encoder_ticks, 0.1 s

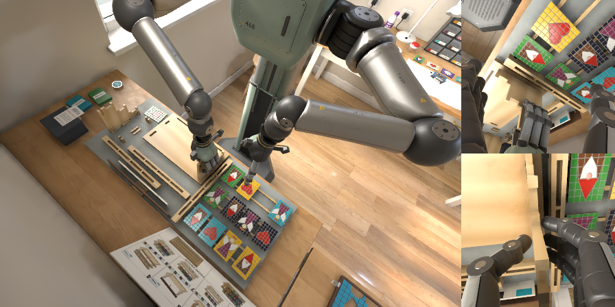R joints 91 5 -115 92 -59 0 87, 470 46 969, 1 10 -100, 0 100 10, 12, tips 0 -17 144, 23 13 147, 0 13 146, -23 12 147. L joints 90 54 -103 133 -70 -13 21, 395 179 1042, 9 -16 -98, 83 55 -1, 126, tips 0 76 145, 23 -74 147, 0 -74 147, -23 -74 147. Torso joints 891. Base. Camera 776 296 1742, -45 -23 -86, -60 79 11
3083,2105,738,3098,1373,2044,3041,12,0,-17,144,23,13,147,0,13,146,-23,12,147,3067,2659,881,3564,1246,1904,2282,126,0,76,145,23,-74,147,0,-74,147,-23,-74,147,891,0,0,2048

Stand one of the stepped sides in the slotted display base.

3105,2113,757,3117,1353,2058,3053,22,0,-22,144,23,19,147,0,18,147,-23,19,147,3067,2659,881,3565,1246,1904,2283,126,0,75,145,23,-74,147,0,-74,147,-23,-74,147,892,0,0,2048
